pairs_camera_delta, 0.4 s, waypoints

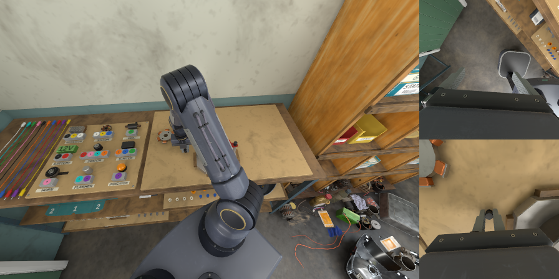R -133 57 841, 0 62 79, 99 -8 6, 17. L -564 343 255, 0 61 79, 73 -54 42, 110. Base. Head -43 52. Camera 739, 0 -61 -79

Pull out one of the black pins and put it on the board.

R: position x=+0 y=+1 z=+0 rotation rx=+0.0 ry=-0.1 rz=+0.1 grip=+18 | L: position x=+0 y=+0 z=+0 | base forward=+0 left=+0 turn_left=+0.0
